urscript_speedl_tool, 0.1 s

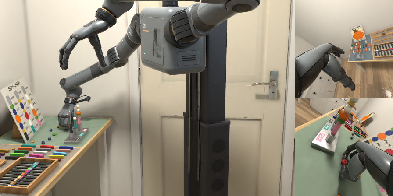R -431 640 1988, -1 100 -6, -34 -6 -94, 5, tips 17 30 107, 25 59 109, 6 44 68, -13 40 61. L -192 169 1155, -6 100 -1, 92 6 38, 96, tips 17 13 122, 29 -106 123, 6 -107 125, -18 -107 121. Base. Camera 639, -1 23 97, 100 2 0

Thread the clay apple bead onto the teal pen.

speedl(in_tool([0.000, 0.003, -0.029, 0.00, 0.00, 0.00]), a=5) # right
rq_move(255) # right
set_thumb([0.000, 0.000, 0.000]) # right
set_index([0.000, 0.000, 0.000]) # right
set_middle([0.000, 0.000, 0.000]) # right
set_ring([0.000, 0.000, 0.000]) # right
speedl(in_tool([0.000, 0.000, 0.000, 0.00, 0.00, 0.00]), a=5) # left
rq_move(0) # left
set_thumb([0.000, 0.000, 0.000]) # left
set_index([0.000, 0.000, 0.000]) # left
set_middle([0.000, 0.000, 0.000]) # left
set_ring([0.000, 0.000, 0.000]) # left
set_base([0.000, 0.000, 0.00])
